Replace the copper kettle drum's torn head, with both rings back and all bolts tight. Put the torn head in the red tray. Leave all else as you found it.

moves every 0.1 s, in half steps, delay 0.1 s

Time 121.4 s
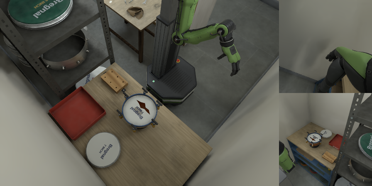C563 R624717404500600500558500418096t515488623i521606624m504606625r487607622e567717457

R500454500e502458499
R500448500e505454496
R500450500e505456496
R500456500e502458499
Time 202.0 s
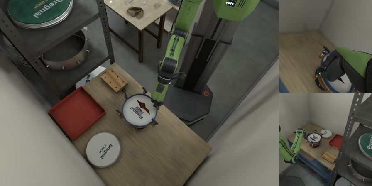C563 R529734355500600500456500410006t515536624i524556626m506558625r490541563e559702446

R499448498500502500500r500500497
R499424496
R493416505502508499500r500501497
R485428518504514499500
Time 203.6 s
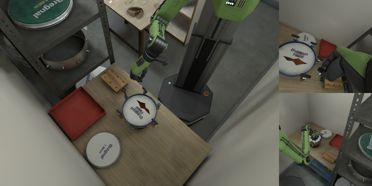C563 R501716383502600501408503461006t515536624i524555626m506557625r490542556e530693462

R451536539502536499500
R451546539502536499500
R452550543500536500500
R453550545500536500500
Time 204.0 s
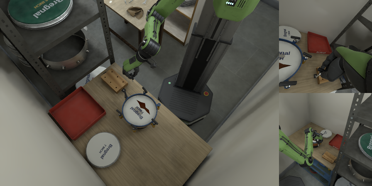C563 R491724391503600501401503488006t515536624i524555626m506557625r490542556e525689466

R452548549501536502500
R453548551501536502500
R455548553501528504500
R460548547499516504500
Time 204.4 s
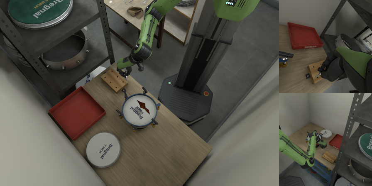C563 R481735401502600500401502515006t515536624i524555626m506557625r490542556e523687470

R473544531499496504500
R490538512501476502500
R499534504501464502500
R503530501501464502500
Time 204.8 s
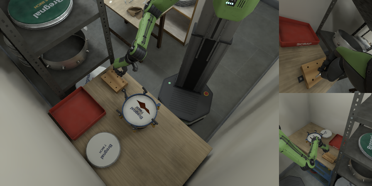C563 R475744408500600500401500514006t515536624i524555626m506557625r490542556e523685475

R503520501500478500500
hold
hold
hold
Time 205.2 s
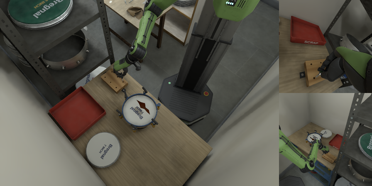C563 R475749408500600500400500497006t515536624i524555626m506557625r490542556e524685478

hold
R501508502495510498500
R501516504492516496500
R501516502
R500512500499498498500
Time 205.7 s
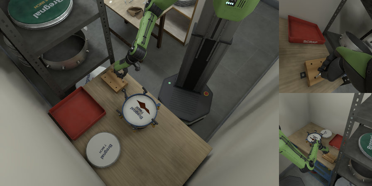C563 R476751409501600497400501503006t515536624i524555626m506557625r490542556e524685478

R500512500500492500500
R500512500500490500500
R500518500500486500500
R500524500500482500500
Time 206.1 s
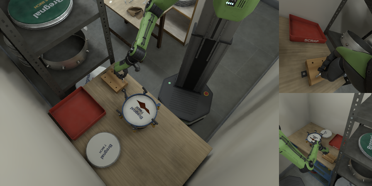C563 R475753408502600497400502499006t515536624i524555626m506557625r490542556e525686478

R500528500500482500500t503512496i498492497m500496498r500501499
R500526500500482500500
R500518500
R500506500498496501500
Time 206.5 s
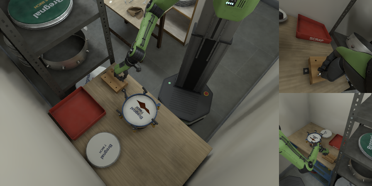C563 R475759408502600498401502486005t515536624i524555626m506557625r490543556e526686479

hold
R500498500500500500500
hold
hold
Rt502509497i498494498m500497499
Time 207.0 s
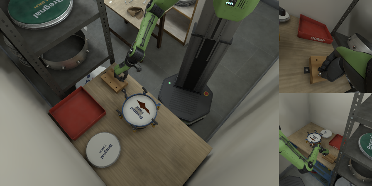C563 R475760408502600497401502485005t515536624i524555626m507557625r490543556e527687479

Rt501503499i499498499m500499499
Rt500499500i500501500m500501500
Rt500498500i500502500m500502500
Rt500497500i500503500m500504500
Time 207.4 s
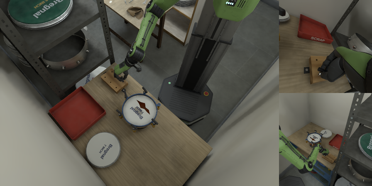C563 R475760408502600497401502485008t515534624i524556626m507559625r490543556e527687479

Rt500496500i500504500m500504500
Rt500495500i500509499m500505500r500498504
Rr500497506
Rr500498508
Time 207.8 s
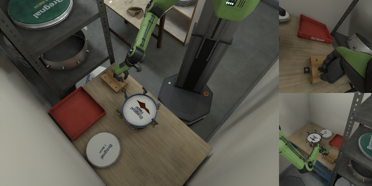C563 R475760408502600497401502485019t515529624i524563626m507564625r490542558e527687479

Ri500501500
R502494499500502500500r500500504
R503464497503508501500
R505432490506514504500
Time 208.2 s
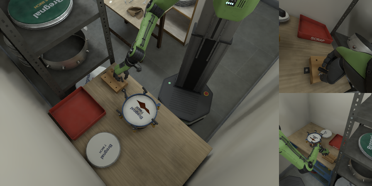C563 R476758408502600497401502486022t515528624i524566625m507565625r490540565e526686479

R519424465505506502500
R531430440503492501500
R539434426502484499500
R541434425502480499500
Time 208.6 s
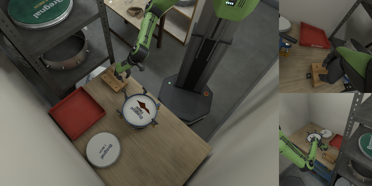C563 R480743400500600500401500486022t515528624i524565625m507565625r490540566e525686476

R542434429500478500500
R544434433500476500500
R544448428501472497500
R546466421501468497500
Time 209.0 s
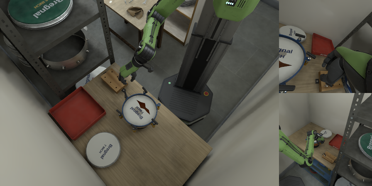C563 R489729385501600500405501470022t515528624i524565625m507565625r490540566e526690466

R544488418502466495500
R544504416502464495500
R544510416501464496500
R544508418499464498500
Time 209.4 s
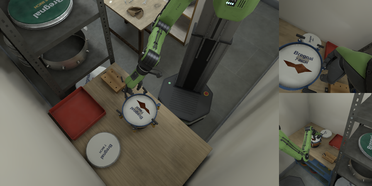C563 R498727367504600503416505447022t515528624i524565625m507565625r490540566e533695451

R549504418499464498500
R551500418497466499500
R553494417498466501500
R553490419496466501500
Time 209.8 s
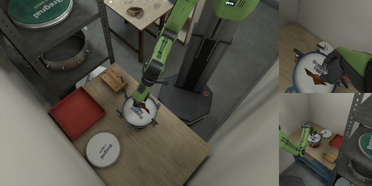C563 R508727350504600503432505427022t515528624i524565625m507565625r490540566e542696437

R556486420495466504500
R555488424495466504500
R548502438495472504500
R535522455497480503500
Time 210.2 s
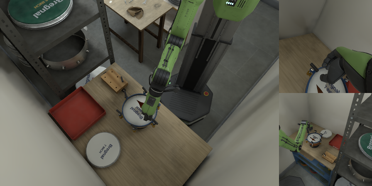C563 R519725333501600501453502412022t515528624i524565625m507565625r490540566e550695423

R520542478498490501500
R508546493
R503532501
R501512502498500501500
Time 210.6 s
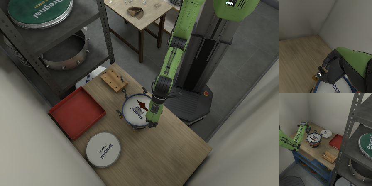C563 R522733329500600501459501409022t515528624i524565625m507565625r490540566e553694420

hold
hold
Rt500504500i500496500m500496500
Rt500505500i500495500
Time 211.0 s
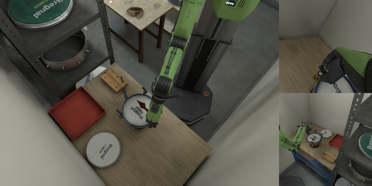C563 R522734329500600500459500409022t515528624i524565625m507565625r490540566e554694421

Rt500505500i500495500m500495500
Rt500504500i500495500m500495500
Rt500504500i499500500m500495500
Rt499500500m500495500
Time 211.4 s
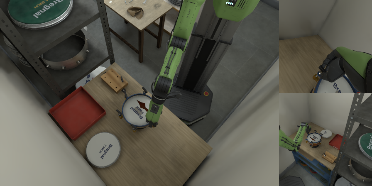C563 R522734329500600500459500409011t515533625i524561626m507558625r490540566e553694421

Rt500499500i500500499m500495500
Rm500495500
Rt500505499i500497499m499499499
R502500499t500510498i499495499m499498498r500500498
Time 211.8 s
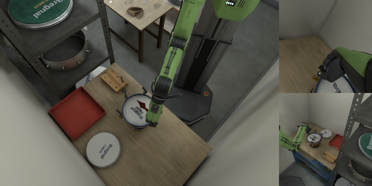C563 R522734329500600500459500409010t515533625i524562625m507554626r490540566e553694421

R503498501t500510497m499497498r500500497
R502488499r500500497
R499476498i499495499m500496498r500500497
R499444496i499493498m500495497r500500497
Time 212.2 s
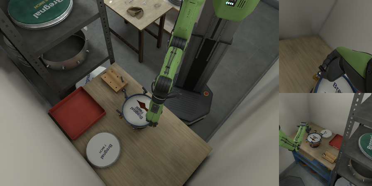C563 R522733329500600500459500409007t516536624i524561626m506555625r490541562e553694421

R497418499500502500500t500509497r500500497
R491418510502508499500t500504499i500499500m500499500r500501497
R481434524503514497500t500504499r500501497
R462466542505524496500t499497502i501499501m500499502r500499507
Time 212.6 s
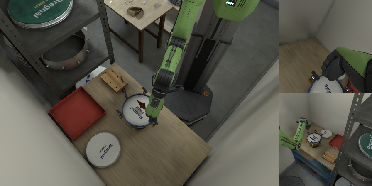C563 R521718330500600500455500410000t516543622i523556624m506552624r490541558e551693418

R447498558507532495500t499498502i501498501
R440514564507536495500i501497501
R441514566505536496500t500502501i500496500
R450508556504532499500t500502499i499499499m500498499
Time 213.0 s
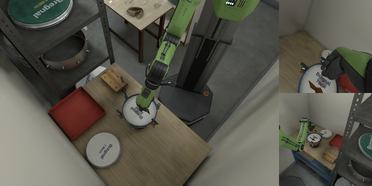C563 R510716342504600503436505423000t515541624i524554626m506551625r490540566e544693424

R473504531t501507498i499497499m500496498r500501498
Rt501511496i499495498m500494497r500500497
Rt500503499i500498499m500498499r500500497
R502500499500500500500i500499500r500500498
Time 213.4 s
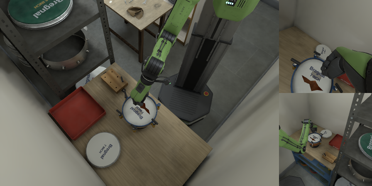C563 R505717348505600504428507431000t516543624i524552625m507550625r490540564e539693430

Rt515507498i502510503m500504502r500500501
Rt536522489i505546501m502535508r500498518
R500500500t544535475i507572486m501574499r497524551
Rt530543463i500574469m498589477r493577549
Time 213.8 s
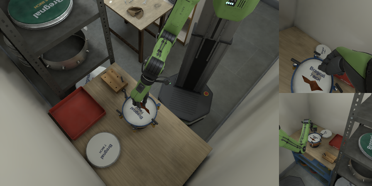C563 R505717348505600504428507431007t543555619i528582629m508573632r490537575e539693430

Rt506541461i499545472m496563470r493599516
Rt497526474i497518484m497526481r496572487
Rt495512487i498503497m499506494
Rt498499500i494488512m499491508r500504497
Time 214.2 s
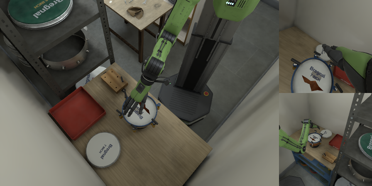C563 R505717348505600504428507431029t561601575i528641599m505649606r483636606e539693430

Rt496485511i490458527m499450521r501477512
Rt488470514i492427526m500409501r504426509
Rt476460508i495429513m502412460r507409471
Rt469459496i500450499m502450452r506437451
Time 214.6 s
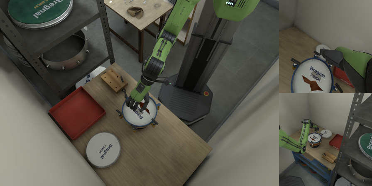C563 R505717348505600504428507431000t550581588i517584629m504572619r485582618e539693430

Rt477471495r503478461
Rt488486495i500492498
Rt495496497m500500495r500499494
R504502494498498501500t499498498i500497499r500500495
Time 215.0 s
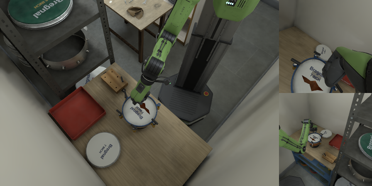C563 R505717348505600504428507431000t524546583i517551625m506543578r490540571e539693430

R515512471489488504500t498499499
R528524449481478507500t498499498
R536528440477476508500
R539526439476476509500
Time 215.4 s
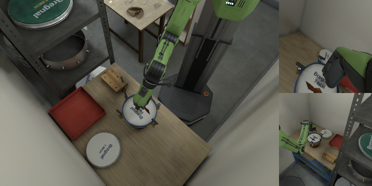C563 R509721340502600495436498423000t521544581i517548625m506544575r490540566e543695429

R543522442474476512500
R541522449474480512500
R531530463479486508500
R521540475487492505500
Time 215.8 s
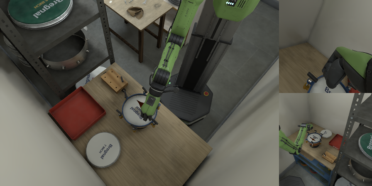C563 R517726328497598478450480416000t521544580i517548625m506544575r490540566e551697428

R510546488492496503500
R507544495496496501500
R518526496500496500500
R530508495500494500500
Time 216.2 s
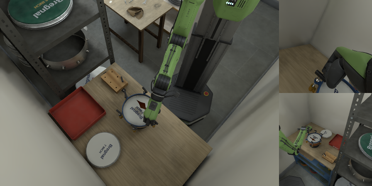C563 R519735325496596474453475415000t521544580i517548625m506544575r490540566e554698429

R534500505500494500500
R531500516500496500500
R521500528
R509500535i500498499
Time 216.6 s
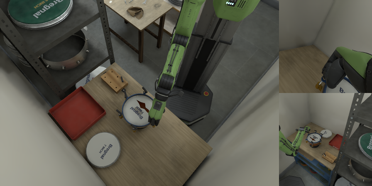C563 R525735327497596473456475414000t521544580i517552626m506544575r490540566e558699430

R494500536500504500500
R481500530500506500500i501493498
R469502520500506500500
R460500506500508500500i500499500
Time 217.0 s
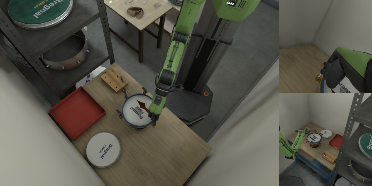C563 R524735333496596473454475415000t521544580i517546624m506544575r490540566e559700437

R462500490i500501500
R470498477500504500500i500502501
R486500467i500502501
R500498464500498500500
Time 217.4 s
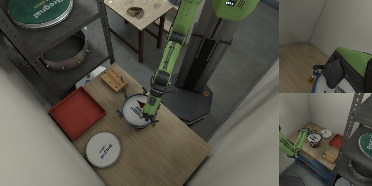C563 R517735331496596473451475417000t521544580i518546624m506544575r490540566e554699435

R514498469501494502500
R524500478500492500500
R531500491500494500500
R534500505500494500500
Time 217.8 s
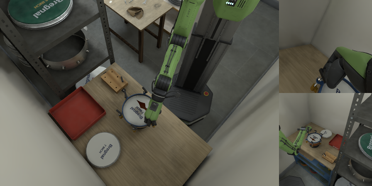C563 R521735325496596474454475415000t521544580i518547624m506544575r490540566e555698429

R530500519
R521500528500498500500
R508500533500500500500
R495500532500504500500
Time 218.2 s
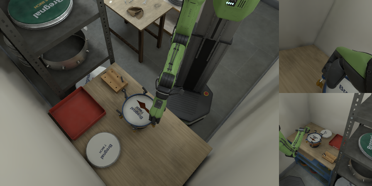C563 R526735328497596474456475414000t521544580i518547624m506544575r490540566e559699432

R480500527500506500500
R472500517500506500500
R467500502500506500500
R466500489500506500500
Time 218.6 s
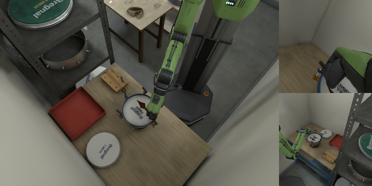C563 R522735334496596473453475416000t521544580i518547624m506544575r490540566e557700438

R477500477
R486500469
R500498466500498500500
R512498470500496500500
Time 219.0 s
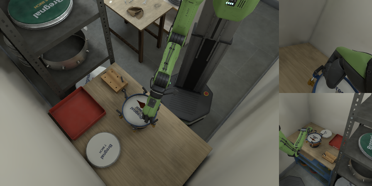C563 R517735329495596474451475416000t521544580i518547624m506544575r490540566e554699433

R526500478500494500500
R529500487500494500500
R520500497500496500500
hold
